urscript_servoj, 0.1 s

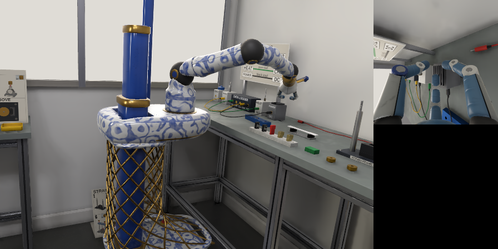R joints 66 68 75 94 -22 26 126, 679 -38 995, 61 59 -54, -39 -36 -84, 30, tips 0 -23 146, 20 12 147, -19 11 147. Torso joints 525. Base. Camera -555 -1274 1190, 45 86 -23, 89 -44 7
servoj([1.1461, 1.1814, 1.3047, 1.6384, -0.3849, 0.4536, 2.1946])
rq_move(202)
set_thumb([0.000, -0.023, 0.146])
set_index([0.020, 0.012, 0.147])
set_middle([-0.019, 0.011, 0.147])
set_torso([0.525])
set_base([0.000, 0.000, 0.0000])

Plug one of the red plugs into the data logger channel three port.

servoj([1.1191, 1.3227, 1.3319, 1.4081, -0.4213, 0.6861, 2.0485])
set_index([0.020, 0.012, 0.146])
set_middle([-0.020, 0.011, 0.147])
set_base([0.000, 0.000, -0.0001])
